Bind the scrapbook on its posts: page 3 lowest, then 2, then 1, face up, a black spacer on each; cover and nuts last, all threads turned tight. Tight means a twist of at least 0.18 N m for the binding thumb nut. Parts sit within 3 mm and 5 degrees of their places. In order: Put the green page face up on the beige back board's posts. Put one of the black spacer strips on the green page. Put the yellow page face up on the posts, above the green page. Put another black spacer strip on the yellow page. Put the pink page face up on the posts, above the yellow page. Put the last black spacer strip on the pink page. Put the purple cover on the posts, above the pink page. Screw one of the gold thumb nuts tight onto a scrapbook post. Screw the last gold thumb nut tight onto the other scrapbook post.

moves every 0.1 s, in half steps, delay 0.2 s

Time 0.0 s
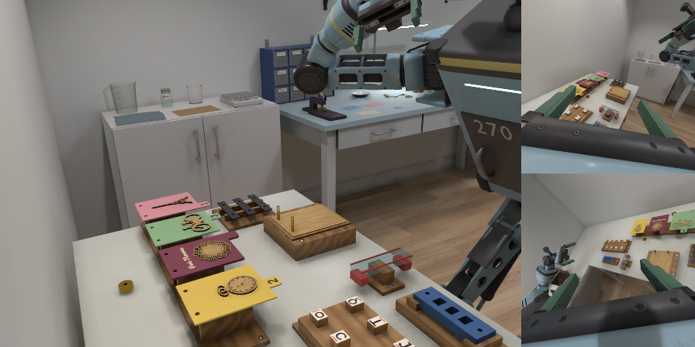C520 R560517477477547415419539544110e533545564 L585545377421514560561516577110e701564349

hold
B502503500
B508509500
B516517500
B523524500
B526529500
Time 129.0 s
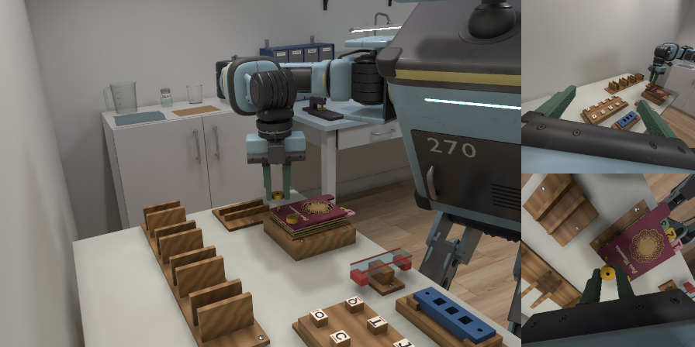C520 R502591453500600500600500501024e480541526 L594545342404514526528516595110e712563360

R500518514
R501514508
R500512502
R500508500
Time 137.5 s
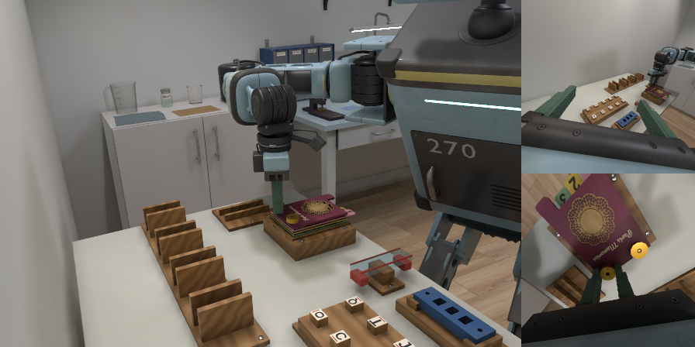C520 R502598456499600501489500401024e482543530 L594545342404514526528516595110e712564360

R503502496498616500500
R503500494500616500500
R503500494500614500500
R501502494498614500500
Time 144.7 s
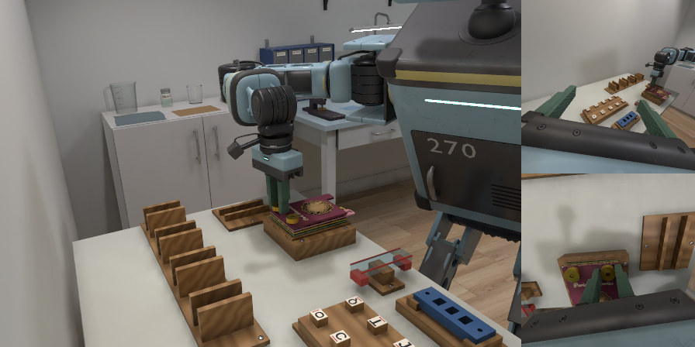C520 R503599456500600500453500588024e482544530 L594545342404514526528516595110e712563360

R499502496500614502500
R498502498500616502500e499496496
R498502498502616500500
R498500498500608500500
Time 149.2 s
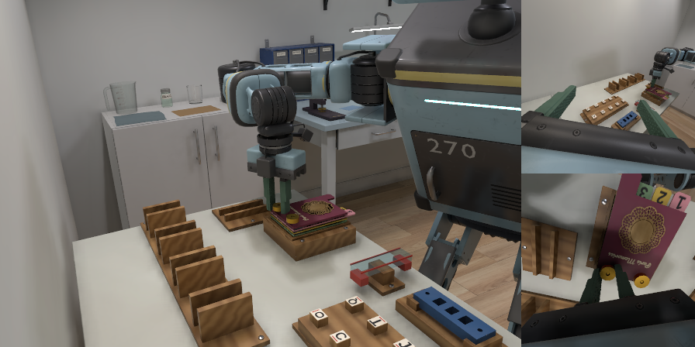C520 R502599456500600500575500433025e482544530 L594545342404514526528516595110e712563360

R502502498500614500500e499496496
R502502498500614500500
R503500496500614500500
R503502496500616500500
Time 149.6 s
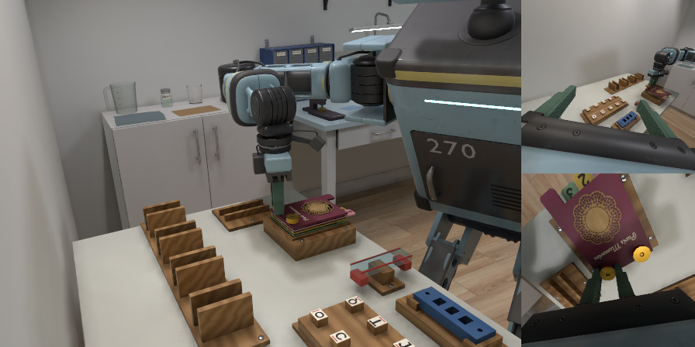C520 R502599456500600500499500400025e482543530 L594545342404514526528516595110e712564360

R503502496500616500500
R503502494500614500500e498498498
R503502494500614500500
R501502494498616500500
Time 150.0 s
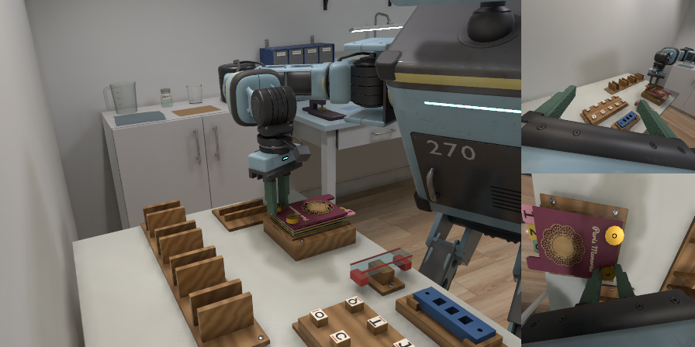C520 R502599456500600500425500434025e482544530 L594545342404514526528516595110e712564359

R501502494498616500500
R501502494500614500500e498500500
R501502494498614500500
R501502494498614500500
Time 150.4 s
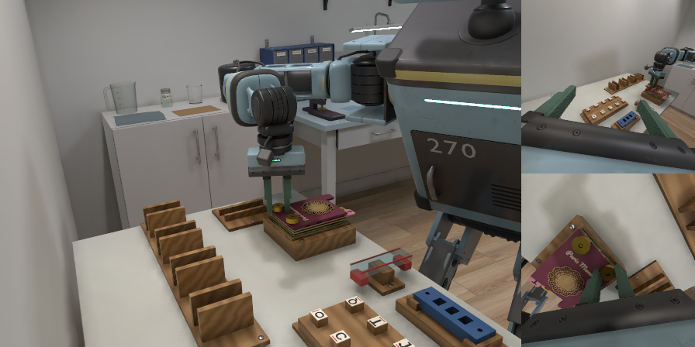C520 R502599456500600501401500513025e482544530 L594545342404514526528516595110e712563360

R499502494500614500500
R499502494500614502500e498498500
R499502496500616502500
R499502496500616502500
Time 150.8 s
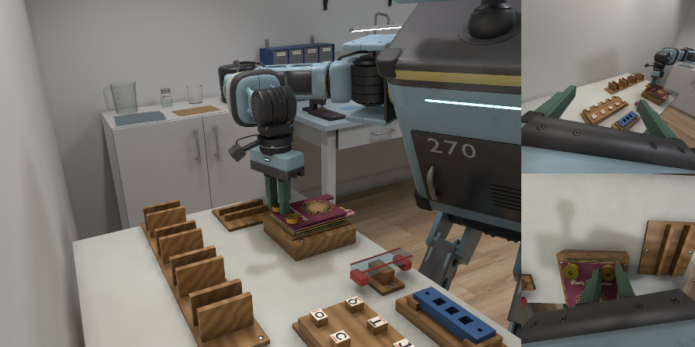C520 R503599456501600500443500582025e482544530 L594545342404514526528516595110e712563360

R499502496500616500500
R498502498500616500500e500498498
R498502498502614500500
R498502498502606500500
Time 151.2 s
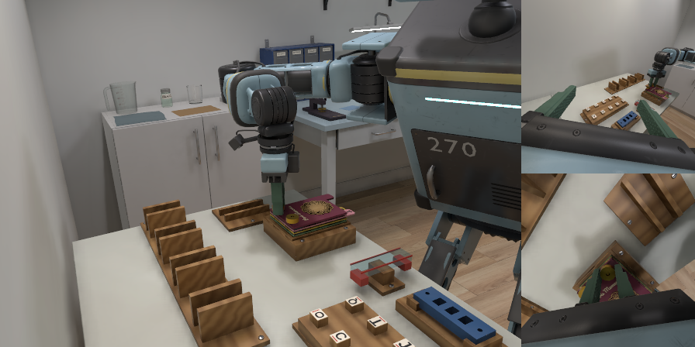C520 R503599456500600500525500597025e482544530 L594545342404514526528516595110e712563360

R500502500500568500500
R500502500500526500500
hold
hold
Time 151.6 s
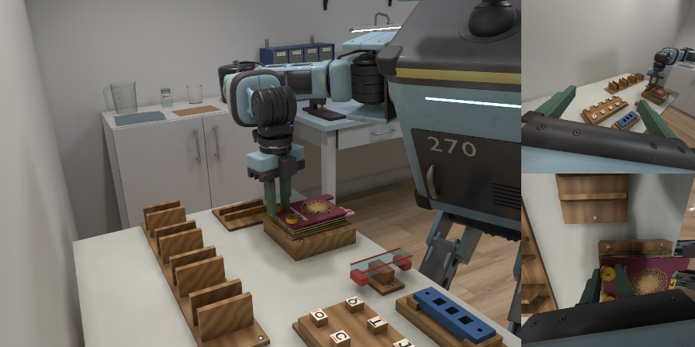C520 R502599455500600499581500558025e482544530 L594545342404514526528516595110e712563360

R500502500500452500517
R500502500500404500500e499492496
R500500500500384500500
R498500500500384500500
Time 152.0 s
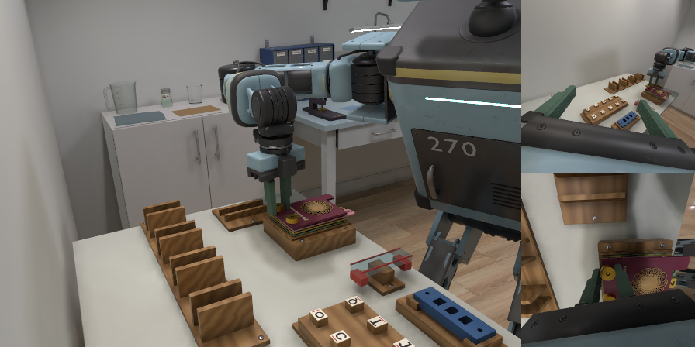C520 R502599455500600499575500566031e482544530 L594545342404514526528516595110e712563360

R498502500500384500500
R500502500500384500500
R500500500500382500500
R502500500500382500500e499498504
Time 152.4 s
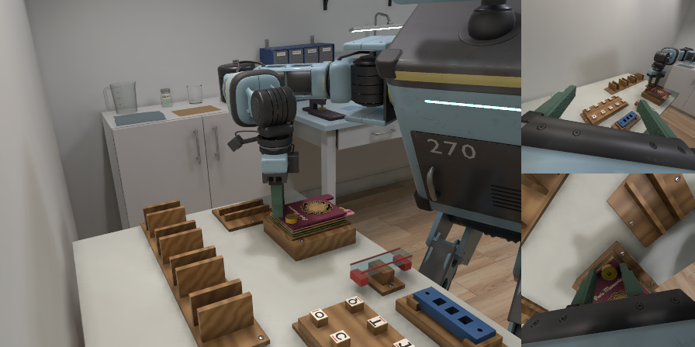C520 R502599455500600500500500600042e481544530 L594545342404514526528516595110e712564360

R500500500500384500500
R500500500500384500500
R500502500500384500500e499498504
R500500500500384498500
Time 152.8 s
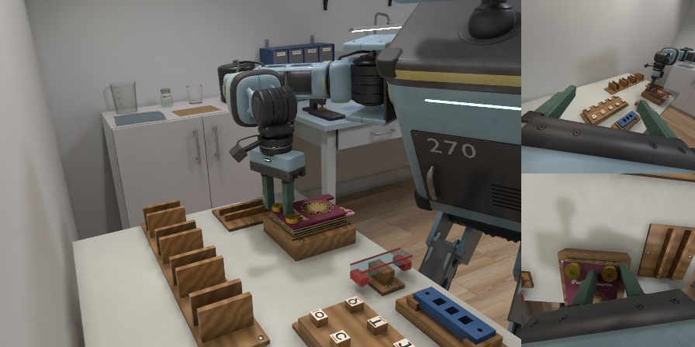C520 R502599455500600500424500565042e481544529 L594545342404514526528516595110e712563360

R500500502500384498500
R500502500500384500500
R500500500498384500500e500494498
R500500500500384500500
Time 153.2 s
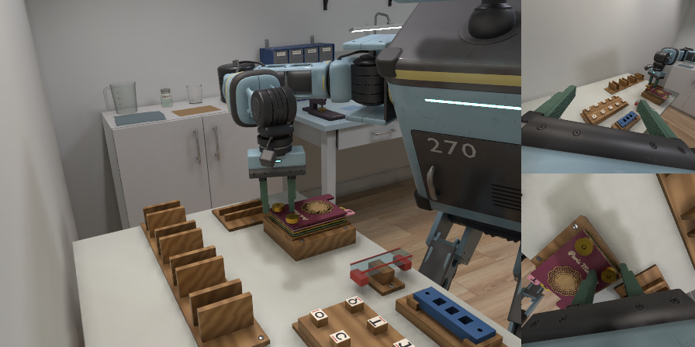C520 R502599455500600500401500485042e481544529 L594545342404514526528516595110e712563360

R500500502500384500500
R500500500500382500500
R500500500500384500500
R500502500500384498500e500496500
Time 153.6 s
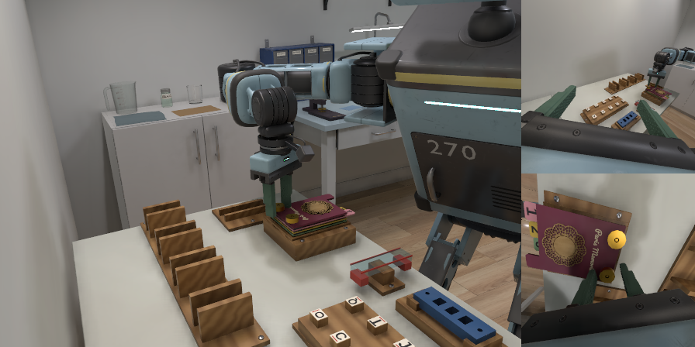C520 R502599455500600500446500416042e481544529 L594545342404514526528516595110e712564359

R500500500500384498500
R502500500500390500460
R500502500500430500460
R500500500500474500468
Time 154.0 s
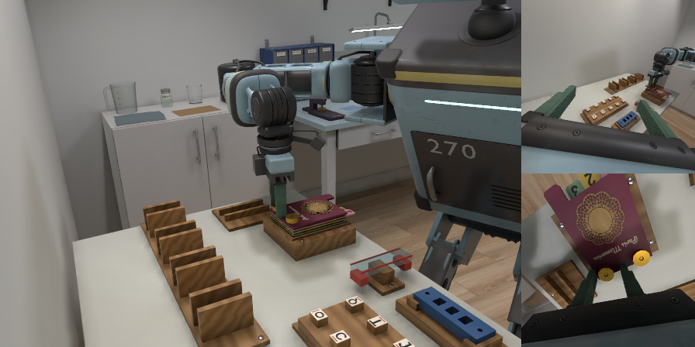C520 R502599455500600500529500404042e481543529 L594545342404514526528516595110e712563360

hold
hold
hold
R502502498498548500500
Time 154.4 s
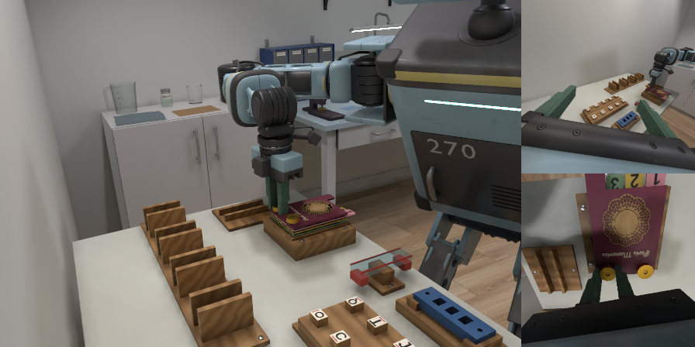C520 R502599456499600501557501418024e481544529 L594545342404514526528516595110e712564360

R502502498498594500500e502496502
R502502498500612500500
R503502496500614500500
R503502496500616500500
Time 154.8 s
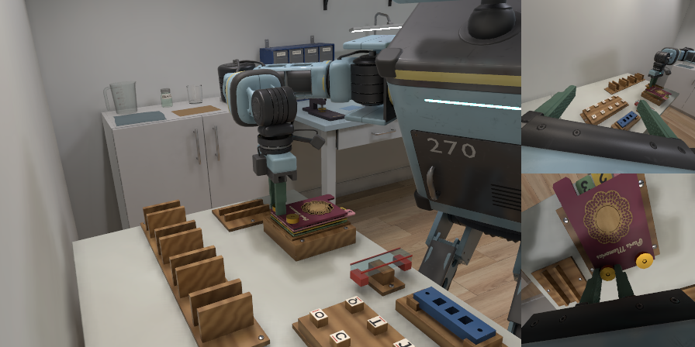C520 R502599456499600500518500402024e482544530 L594545342404514526528516595110e712563360

R501502496500616500500
R501502496500614500500e498494500
R501502496500614500500
R501502496500616500500
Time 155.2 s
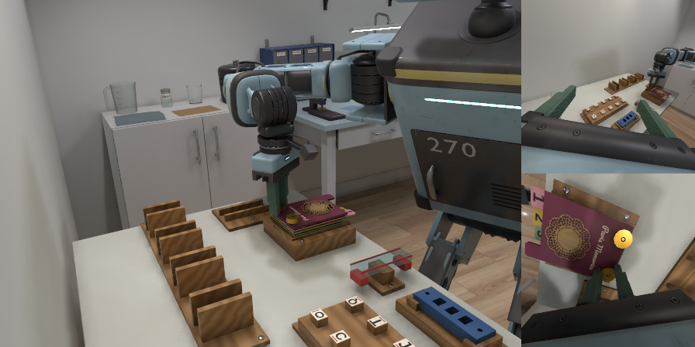C520 R502599456500600500440500420023e482544530 L594545342404514526528516595110e712563360

R501502496500618500500
R501502496500616500500
R501502496500616500500
R501502496500616500500e499496496
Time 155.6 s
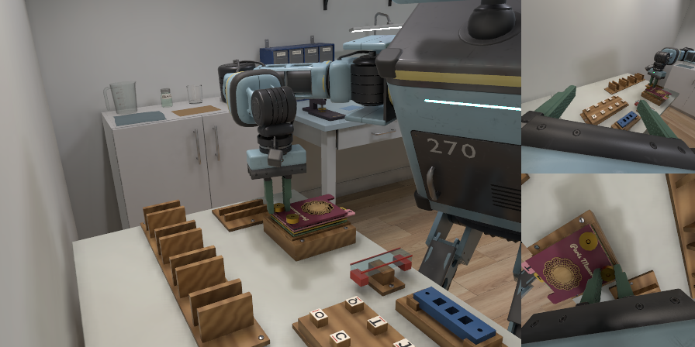C520 R502599456500600500400500491023e482544530 L594545342404514526528516595110e712563360

R501502496500616500500
R501502496500616500500
R501502496500616500500
R501502496500616500500
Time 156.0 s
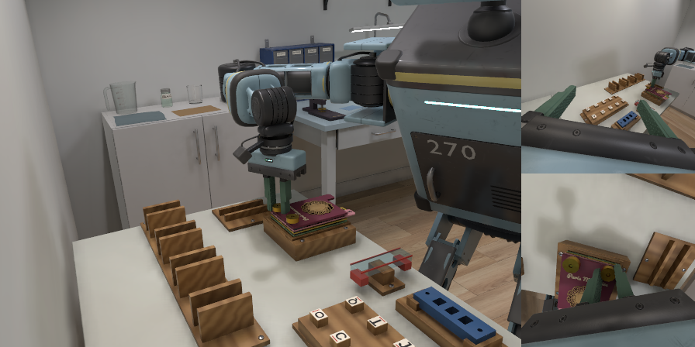C520 R502599456500600500426500567023e481544530 L594545342404514526528516595110e712564359

R501502496500616500500e500498500
R501502496500616500500
R501502496500608500500
R501502496500570500500
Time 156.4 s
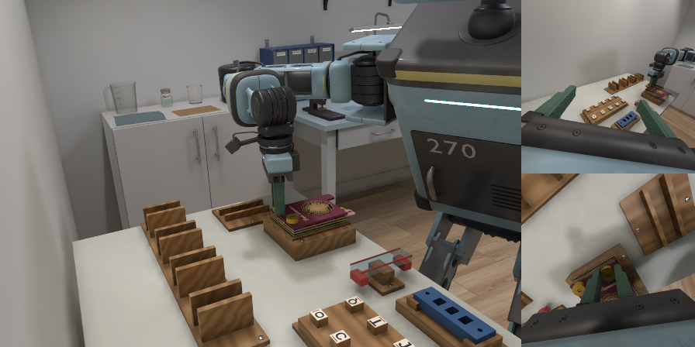C520 R502599456500600500499500600023e482544530 L594545342404514526528516595110e712563360

R501502496500530500500
hold
hold
R501502496500504500521
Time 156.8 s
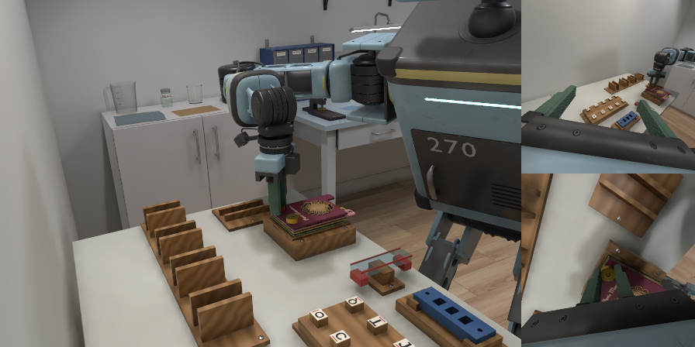C520 R502599456500600500538500592023e482544530 L594545342404514526528516595110e712563360

hold
hold
hold
R498500500
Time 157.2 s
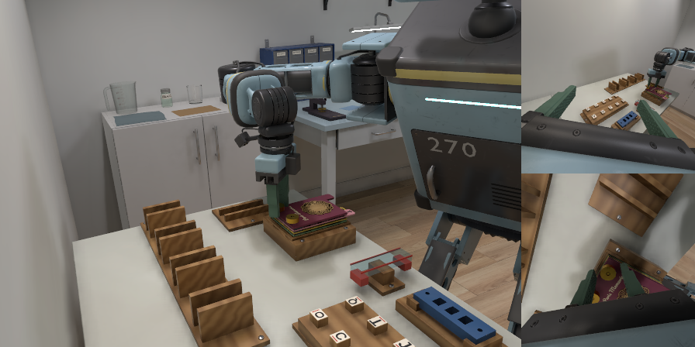C520 R503599455500600500539500592044e482544530 L594545342404514526528516595110e712563360

R498490500
R498474500500502500540
R495450503500500500540
R490436513500500500540
R477432529500500500540
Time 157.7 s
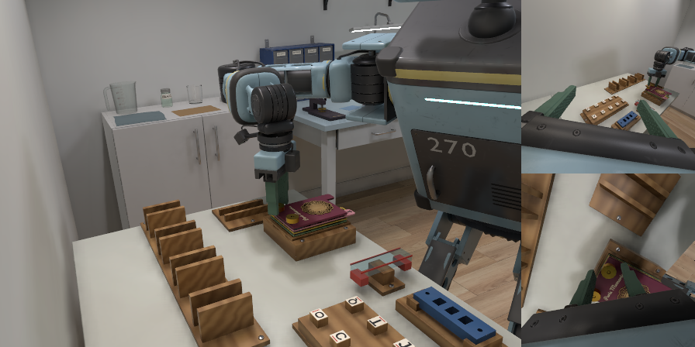C520 R502597455500600500540500592052e482544530 L594545342404514526528516595110e712563360

R466436543500500500529
R462444548
R462454546
R470466536
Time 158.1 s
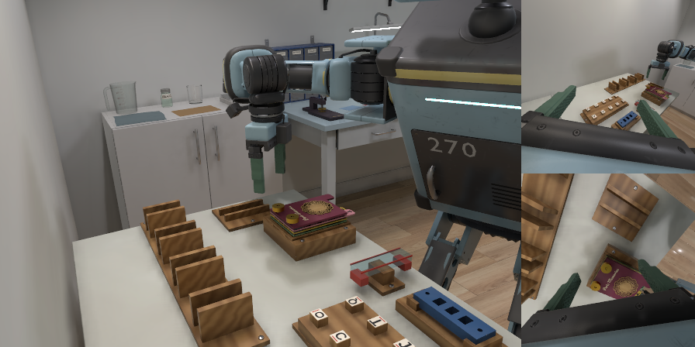C520 R498583461500600500540500592110e484540536 L594545342404514526528516595110e712563360

R482476523
R490488511
hold
hold
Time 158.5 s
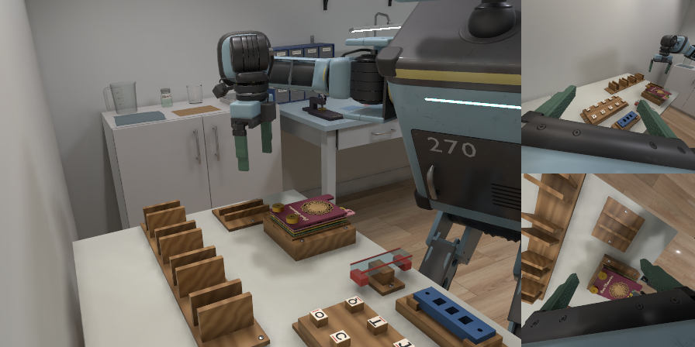C520 R492575469500600500540500592110e489539544 L594545342404514526528516595110e712563360

hold
hold
hold
hold
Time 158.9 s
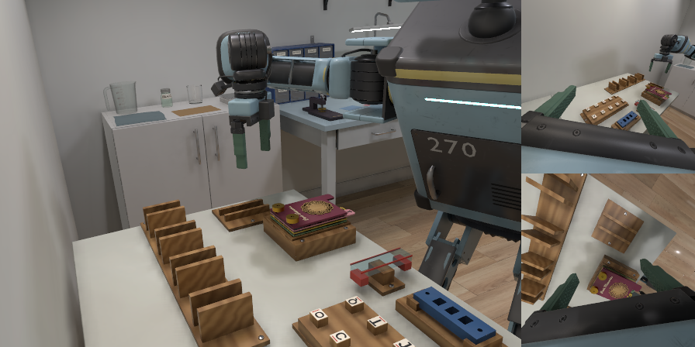C520 R491575469500600500540500592110e489539544 L594545342404514526528516595110e712563360

hold
hold
hold
hold
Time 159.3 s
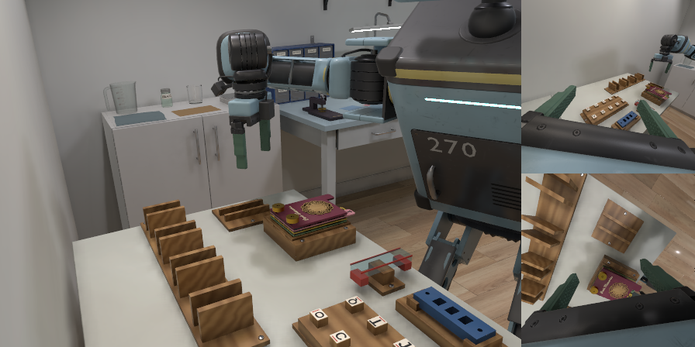C520 R491575469500600500540500592110e489539544 L594545342404514526528516595110e712563360

done
